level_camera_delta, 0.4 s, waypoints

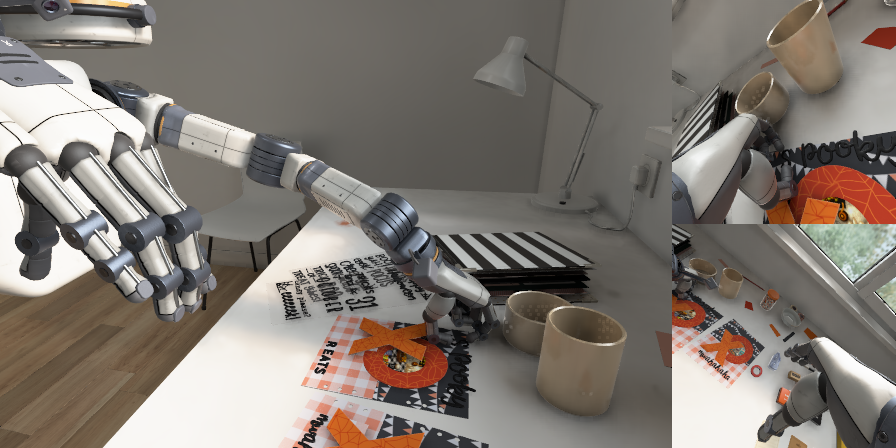R -142 112 232, 0 100 1, 97 0 -25, 96, tips 15 -12 123, 21 106 124, 4 106 125, -13 107 122, -28 104 102. L 171 385 520, 0 100 1, -99 0 -11, 11, tips 17 -28 107, 18 -64 108, 6 -44 67, -10 -41 60, -22 -40 54. Camera 1132, -1 34 94, 100 3 0

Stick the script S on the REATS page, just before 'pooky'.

R500500500499500500500 L501497500500499500504t500503500i500496500m500500500r500500500l500500501
